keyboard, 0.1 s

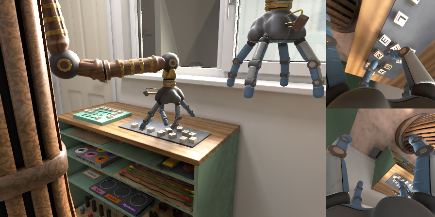R 274 100 577, 0 100 0, -69 0 73, 195, tips 0 -110 179, 109 0 179, 0 109 179, -109 0 179. L 26 345 984, 0 100 0, -58 0 81, 31, tips 0 25 179, 146 0 157, 0 -25 179, -146 0 158. Base. Camera 419, 0 26 96, 100 1 0

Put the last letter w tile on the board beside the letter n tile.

L> d3 f4 s2
